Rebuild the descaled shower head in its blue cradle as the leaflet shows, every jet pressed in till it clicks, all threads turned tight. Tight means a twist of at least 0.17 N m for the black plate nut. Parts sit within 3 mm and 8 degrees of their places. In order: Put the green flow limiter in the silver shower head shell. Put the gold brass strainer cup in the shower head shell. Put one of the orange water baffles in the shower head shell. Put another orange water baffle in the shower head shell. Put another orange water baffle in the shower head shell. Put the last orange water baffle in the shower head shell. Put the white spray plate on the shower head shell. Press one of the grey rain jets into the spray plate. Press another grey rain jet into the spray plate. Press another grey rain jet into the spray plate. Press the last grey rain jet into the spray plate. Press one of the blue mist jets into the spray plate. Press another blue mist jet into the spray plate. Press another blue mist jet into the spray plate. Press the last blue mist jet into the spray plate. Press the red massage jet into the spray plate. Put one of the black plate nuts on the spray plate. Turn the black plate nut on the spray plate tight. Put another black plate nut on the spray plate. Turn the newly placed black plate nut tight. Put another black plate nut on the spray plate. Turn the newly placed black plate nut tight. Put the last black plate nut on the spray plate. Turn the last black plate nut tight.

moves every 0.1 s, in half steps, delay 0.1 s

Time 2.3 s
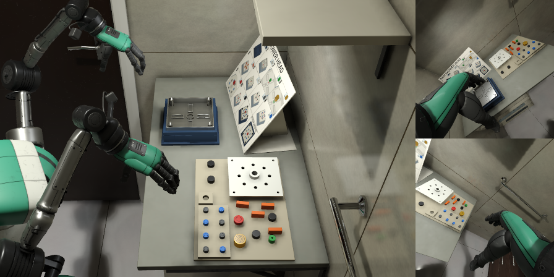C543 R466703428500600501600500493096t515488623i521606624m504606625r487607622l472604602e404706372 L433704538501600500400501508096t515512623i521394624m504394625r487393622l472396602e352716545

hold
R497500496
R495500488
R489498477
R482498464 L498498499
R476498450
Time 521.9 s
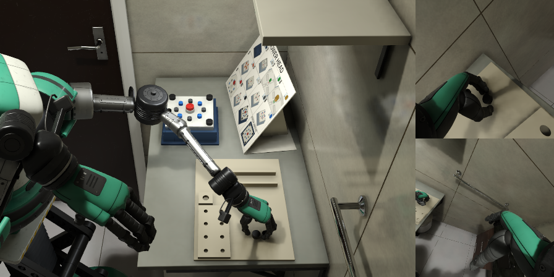C543 R462654361500600501598500482096t515488623i521606624m504606625r487607622l472604602e397673334 L536785448502600499401502517033t515477624i523429625m506429625r490460567l478461559e457721517

Lm500505500
Lt500495500i500504500m500505500
L502500501501498498500t500495500i500504500m500505500
L502500501501500498500t500495500m500505500
L501500498500502500500t500495500i500504501m500506500
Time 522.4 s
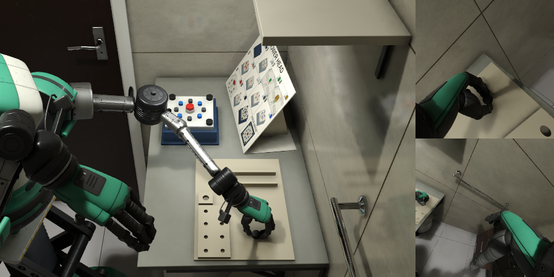C543 R462654361500600501598500482096t515488623i521606624m504606625r487607622l472604602e397673334 L537784448502600500401503517021t515472625i524435625m506437626r490460567l478461559e457721517

Lt500499499i500504500m500501499
L500502500500498500500i500505500m500500499
Lt500493498i500502499m500504498r500500499
L500500500500502500500t501487498i499503499m500506499r500500497l501500498
Lt501486497i499504498m500507498
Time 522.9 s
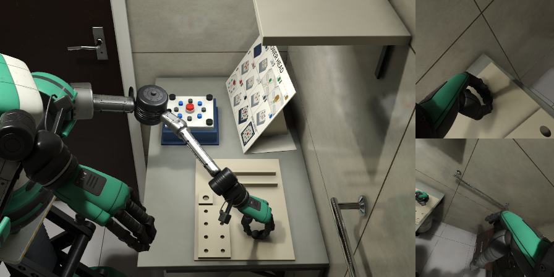C543 R462654361500600501598500482096t515488623i521606624m504606625r487607622l472604602e397673334 L537784448502600500401502517018t515471624i524438626m506439625r490460566l478461559e457721517

L500496500500500500500r500500497l501500497
L500488500i499505498r500500497
L498476503500498500500r500500497l501500498
L489468517500492500500t501488497i499506499m499507497r500500497l500500498
L477462533500486500500r500500497l500500498
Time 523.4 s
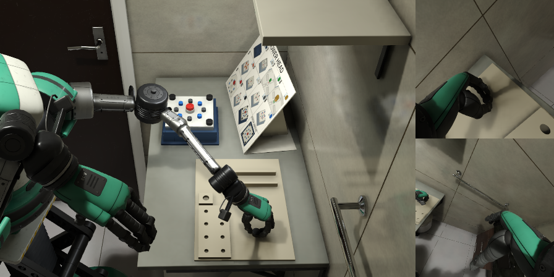C543 R462655361500600501598500482096t515488623i521606624m504606625r487607622l472604602e397673334 L536780449502600500401502515017t515470624i524437625m506439626r490460561l479460555e457719519

L465464554500478500500l500500498
L455468569500470500500t501486496i499507498m500508497r500499497l500499498e479478566
L446472580500466500500t501484496l500499498
L444474585500464500500
L443476587502464501500r500499499l500499499
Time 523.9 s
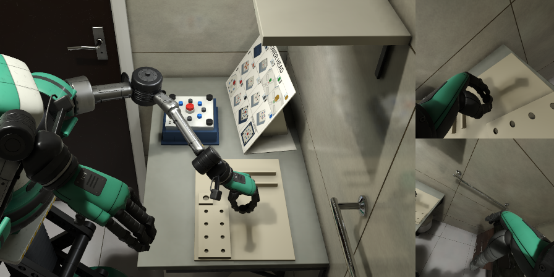C543 R462654361500600501598500482096t515488623i521606624m504606625r487607622l472604602e397673334 L524772468503600500401503488017t515470625i524438626m506439626r490459557l478459552e450715536

L443478587501462503500l500499499
L443480587501462503500
L442480589502462501500m499509496r499499499e459482553
L442482589502462501500
L441482586501464503500
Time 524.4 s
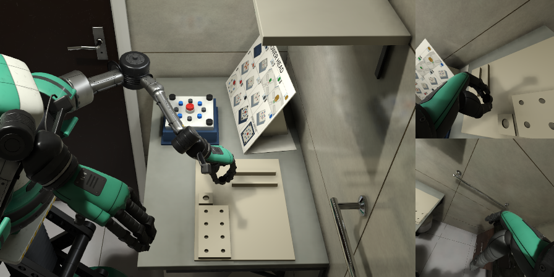C543 R462655361500600501598500482096t515488623i521606624m504606625r487607622l472604602e397673334 L508767491503600501411503455016t515470625i524438626m506439625r490458556l478458551e439711552

L441484586501464503500
L442484589501462503500
L442484589502462501500
L443484587502462501500
L443486587501462503500
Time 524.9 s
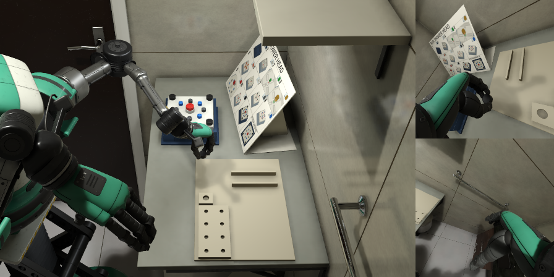C543 R462654361500600501598500482096t515488623i521606624m504606625r487607622l472604602e397673334 L493762514503600502431503428016t515470625i524438626m505439625r490458556l478458551e424709564

L442488589501462503500
L442488589501462503500
L443490587501464503500
L444492585502464501500
L445494584502464501500
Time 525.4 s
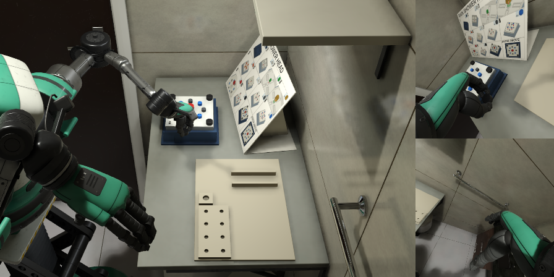C543 R462654361500600501598500482096t515488623i521606624m504606625r487607622l472604602e397673334 L478760537501600502459503409016t515470625i524438626m505439625r490458556l478458551e405706572

L449498575502468501500
L457502565502472501500
L467510551500478500500
L476518535499484502500
L488520518
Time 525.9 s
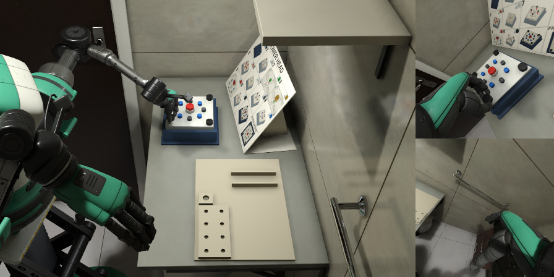C543 R462654361500600501598500482096t515488623i521606624m504606625r487607622l472604602e397673334 L467762553500600502481502402016t515470625i524438626m505439625r490458556l478458551e392703573

L496518507502498501500
hold
L500504500
hold
hold
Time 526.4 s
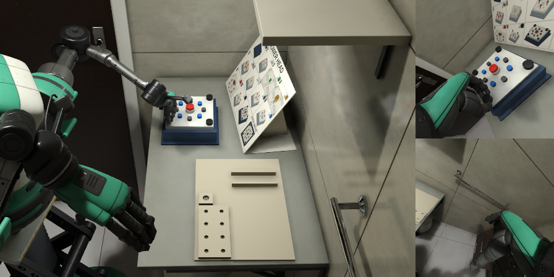C543 R462654361500600501598500482096t515488623i521606624m504606625r487607622l472604602e397673334 L467764554500600503482503402016t515470625i524438626m505439625r490458556l478458551e392703574

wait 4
L500504500
L501508503
L501510503t500485495i499508497r500499500
L500508500
L500508500
